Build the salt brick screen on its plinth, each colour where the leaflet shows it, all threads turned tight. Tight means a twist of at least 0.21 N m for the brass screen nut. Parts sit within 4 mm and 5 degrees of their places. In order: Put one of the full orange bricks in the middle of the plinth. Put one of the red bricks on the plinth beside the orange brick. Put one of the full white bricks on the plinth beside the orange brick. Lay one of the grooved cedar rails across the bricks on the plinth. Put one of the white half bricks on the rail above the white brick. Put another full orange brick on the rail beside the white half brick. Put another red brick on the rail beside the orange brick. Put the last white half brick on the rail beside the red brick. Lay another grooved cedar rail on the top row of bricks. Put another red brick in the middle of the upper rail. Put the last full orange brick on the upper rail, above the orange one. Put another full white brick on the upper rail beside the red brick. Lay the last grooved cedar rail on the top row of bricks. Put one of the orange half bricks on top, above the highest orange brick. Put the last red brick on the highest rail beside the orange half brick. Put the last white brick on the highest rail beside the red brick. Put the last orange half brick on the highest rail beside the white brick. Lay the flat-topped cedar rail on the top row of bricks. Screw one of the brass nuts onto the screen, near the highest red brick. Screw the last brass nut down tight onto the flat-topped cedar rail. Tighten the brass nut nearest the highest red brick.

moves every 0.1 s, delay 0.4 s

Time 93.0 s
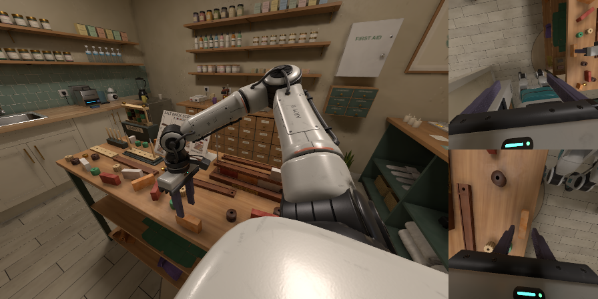C527 R465604338501600500459500409048e532507349 L423506241500600500545500589128e447466175 E437529

R500530500
R500531500
R500526500
R500519500
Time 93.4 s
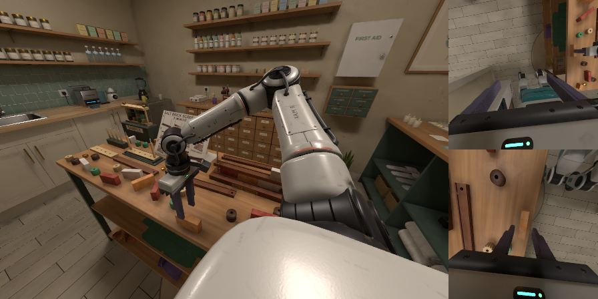C527 R465609338501600500458500409048e531508349 L423506241500600500545500589128e447466175 E437529

R500511500
hold
hold
R500499500500500500460
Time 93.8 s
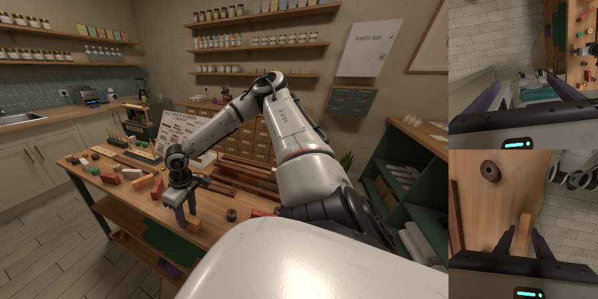C527 R465621338501600500458500409048e526511351 L423506241500600500545500589128e447466175 E437529

R500500500500500500460
R500500500500500500460
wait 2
R500500500500500500469
hold
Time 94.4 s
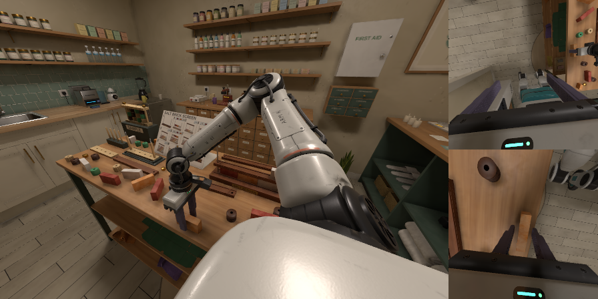C527 R465621338501600500458500409048e525511351 L423506241500600500545500589128e447466175 E437529

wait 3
R500487500
R500473500
R500460500
R502454502500503500500
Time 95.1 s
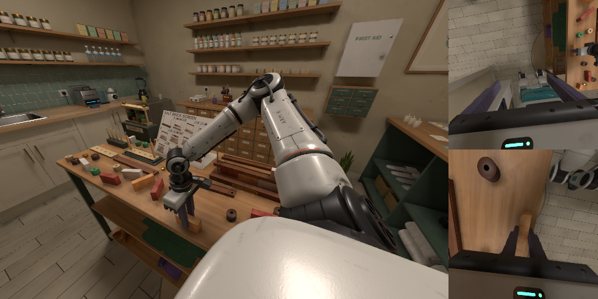C527 R465621338501600500458500409025e525511351 L423507241500600500545500589128e447466175 E437529

R510462507500513500500
R519477513500524500500e532506499
R524488516500530500500
R525492517500531499500
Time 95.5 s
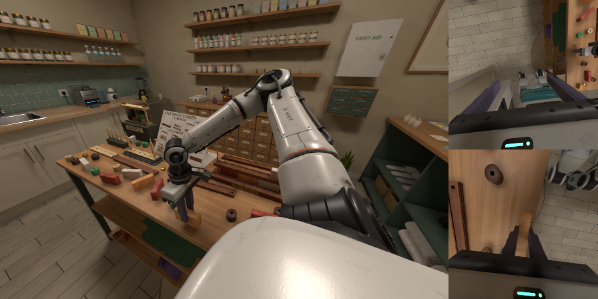C527 R465606339500600500457500410025e533507349 L423506241500600500545500589128e447466175 E437529

R525493517500531499500
R525493517500531499500
R525494517501531500500
R525494517501531500500e526512493
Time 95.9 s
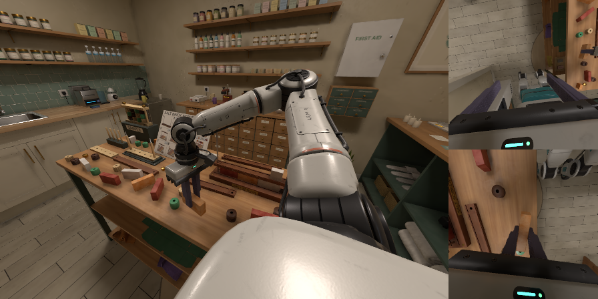C527 R474598345500600499424500434025e547511348 L423506241500600500545500589128e447466175 E437529

R525494517500531499500e520489488
R526492518500532499500e517476484
R526493517500531499500e515475483
R526493517500531499500
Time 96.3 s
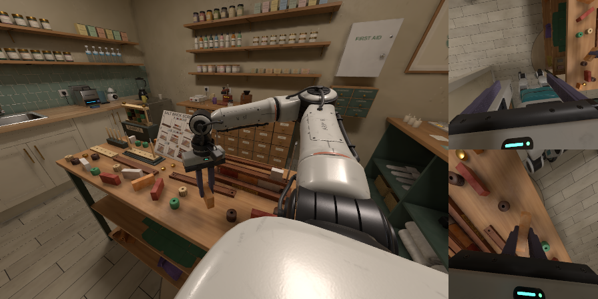C527 R484596351499600499405499470025e560520347 L423506241500600500545500589128e447466175 E437529

R525493517501531500500
R525493517501531500500
R525493517500530499500
R525493517500530499500
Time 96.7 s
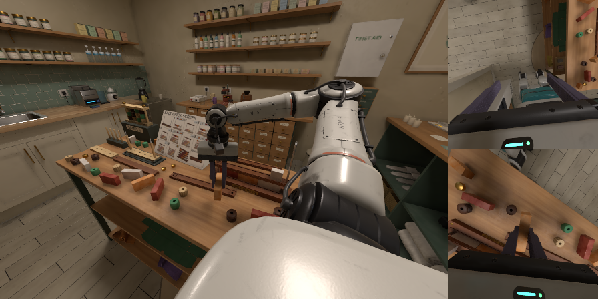C527 R495594358501600499402501517025e567510340 L423507241500600500545500589128e447466175 E437529

R525493517501531500500
R525493517501531500500
R525493517500531500500
R525493517500531499500
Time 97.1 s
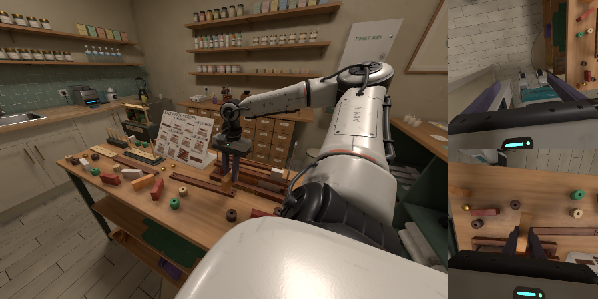C527 R506591366501600499420501560025e571503333 L423507241500600500545500589128e447466175 E437529

R525493517500530499500
R524493516501530500500
R524493516501531500500
R524493516500530500500
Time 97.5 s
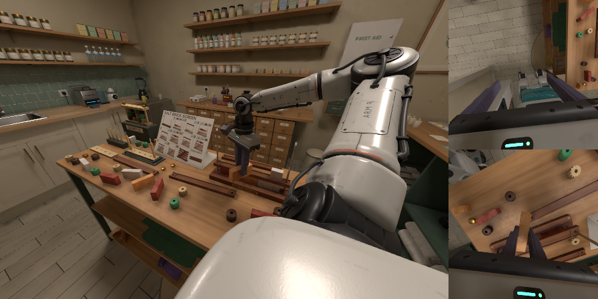C527 R517589374500600499457501590025e573499329 L423507241500600500545500589128e447466175 E437529

R523494516500528500500
R522495515501526499500
R519495512501523499500
R515495510500518500500e495495499
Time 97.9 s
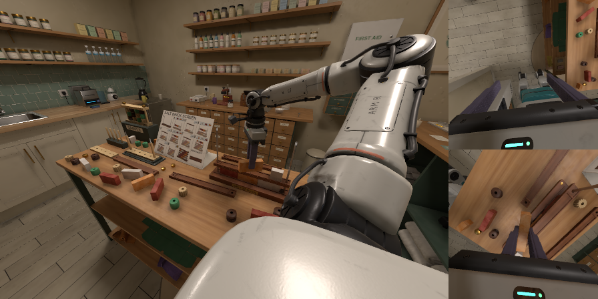C527 R527586381500600499503501600025e573496326 L423507241500600500545500589128e447466175 E437529

R508496506500510500500
hold
hold
R500500499500500500500
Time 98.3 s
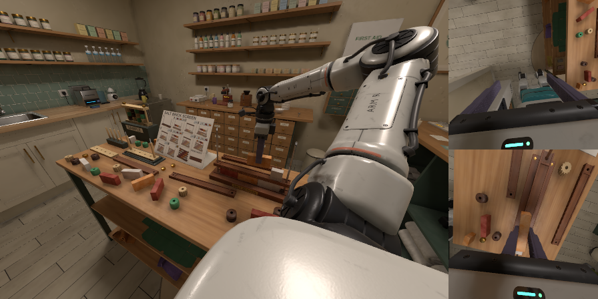C527 R536584387500600500540500592025e572494325 L423506241500600500545500589128e447467175 E437529

R500501500
R499506500
R498513501
R499521500
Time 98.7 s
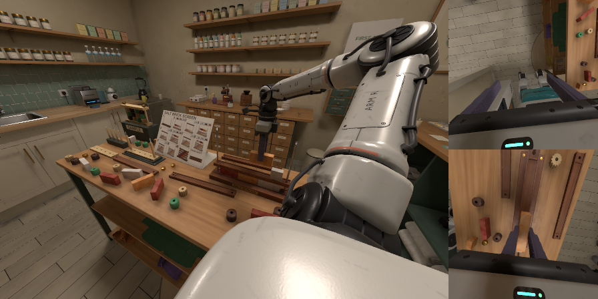C527 R537583388500600500545500589025e571493325 L423506241500600500545500589128e447466175 E437529

R501524500
R501523499
R501519499
R501514499
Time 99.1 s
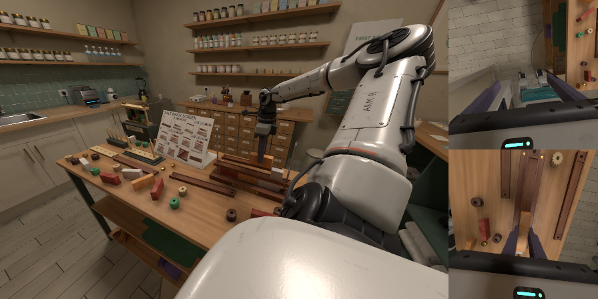C527 R537589388500600499545500589025e571495327 L423506241500600500545500589128e447466175 E437529

R500509499
R500504500
hold
hold
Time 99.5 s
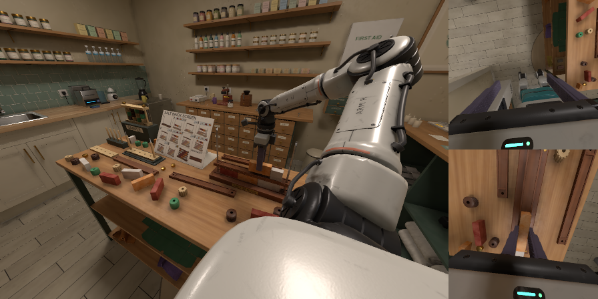C527 R538597388500600499545500589025e571498329 L423506241500600500545500589128e447466175 E437529

hold
R500502500500500500522
hold
hold
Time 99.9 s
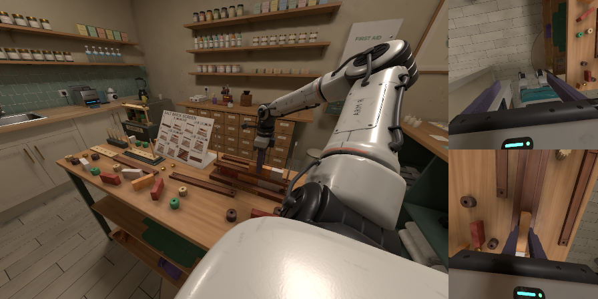C527 R538599388500600499545500589025e571498330 L423506241500600500545500589128e447466175 E437529

hold
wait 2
R500492500
R500480500
R500473493
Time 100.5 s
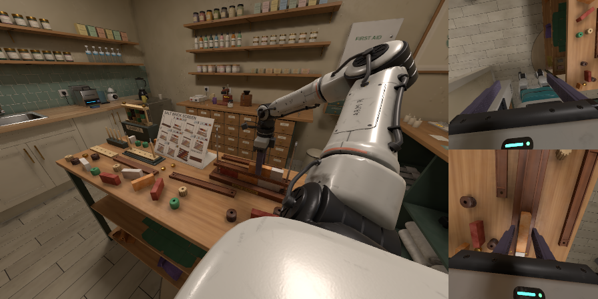C527 R538599388500600499545501589047e571498330 L423506241500600500545500589128e447466175 E437529

R499476479500499500500
R498489465500497500500
R497506455500497500500
R496517450499497500500
